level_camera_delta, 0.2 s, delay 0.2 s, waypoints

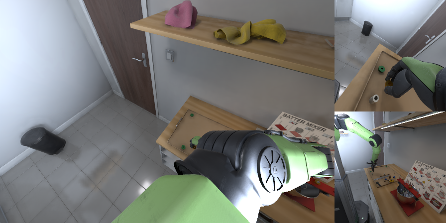R 190 766 272, -1 100 2, -75 -2 66, 14, tips 15 31 124, 24 59 126, 6 61 125, -10 43 56. Base. Head -41 53. Camera 825, 0 80 61, 100 0 0

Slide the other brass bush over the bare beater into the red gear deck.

R560480547499472499486t501514496i498492498m500495498r500498501 B500500501 E500500
